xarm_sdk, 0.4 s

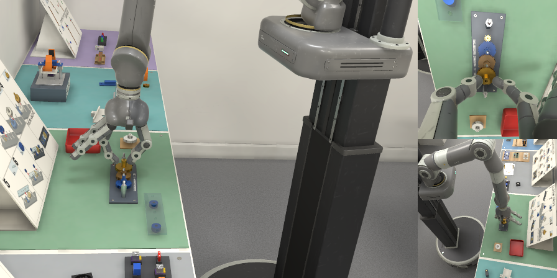R 489 -109 827, 4 -1 -100, 98 -19 4, 19, tips 0 -22 176, 30 125 157, 0 20 178, -30 124 157. Camera 749 1143 1502, -33 -84 -43, -94 33 10
arm.set_servo_cartesian([489.4, -109.1, 826.8, 177.7, 0.0, 79.3])
arm.set_gripper_position(104)
arm.move_thumb(0.0, -21.6, 175.9)
arm.move_index(30.3, 124.7, 156.8)
arm.move_middle(0.0, 20.4, 177.7)
arm.move_ring(-30.3, 124.4, 157.2)

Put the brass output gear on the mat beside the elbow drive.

arm.set_servo_cartesian([489.2, -108.9, 825.0, 177.6, 0.0, 79.3])
arm.set_gripper_position(57)
arm.move_thumb(0.0, -20.8, 176.1)
arm.move_index(30.3, 124.4, 156.3)
arm.move_middle(0.0, 14.4, 178.7)
arm.move_ring(-30.3, 124.6, 157.1)
